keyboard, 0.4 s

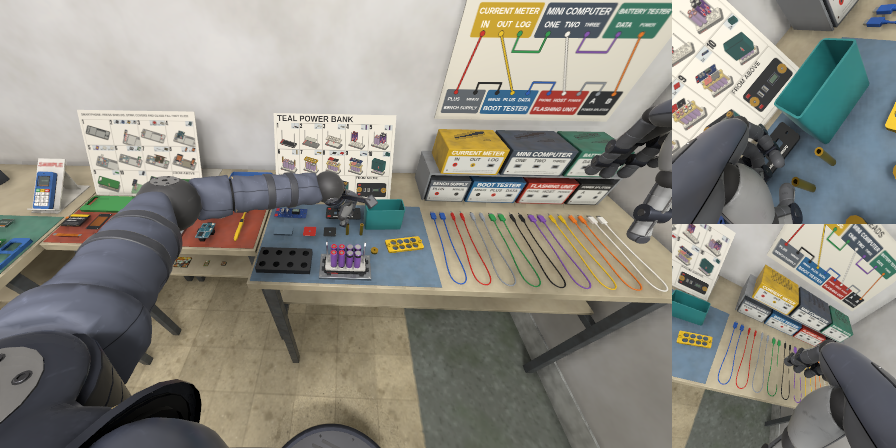R 316 180 223, 0 100 0, 34 0 94, 96, tips 15 -12 123, 21 106 124, 4 106 125, -13 107 122, -28 104 102. L 36 556 563, 0 100 0, -39 0 -92, 9, tips 17 -30 106, 18 -64 108, 6 -44 74, -10 -40 66, -21 -39 60. Base. Camera 620, 0 71 70, 100 0 0

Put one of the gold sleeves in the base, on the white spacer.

L> a1 f1 w1
